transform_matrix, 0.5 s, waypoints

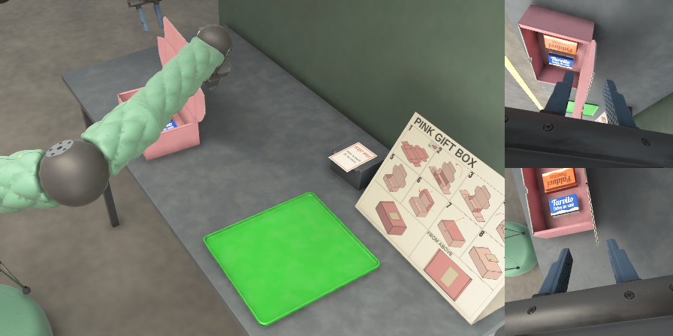R 871 -159 254, -1 49 -87, 100 3 0, 46. L 873 247 248, 1 -50 -86, 100 2 0, 40. Base. Camera 438 -1348 1077, 33 67 -66, 90 -45 -1
right matrix: -0.026 1.000 -0.014 0.871 0.871 0.030 0.490 -0.159 0.490 0.001 -0.872 0.254; gripper: 0.046
left matrix: -0.019 1.000 0.008 0.873 0.863 0.020 -0.504 0.247 -0.504 -0.003 -0.863 0.248; gripper: 0.040
base: 0.000 0.000 0.000

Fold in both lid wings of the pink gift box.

right matrix: -0.021 1.000 -0.008 0.879 0.871 0.022 0.491 -0.150 0.491 0.003 -0.871 0.248; gripper: 0.039
left matrix: -0.019 1.000 0.008 0.873 0.864 0.020 -0.503 0.247 -0.503 -0.003 -0.864 0.249
base: 0.000 0.000 -0.001
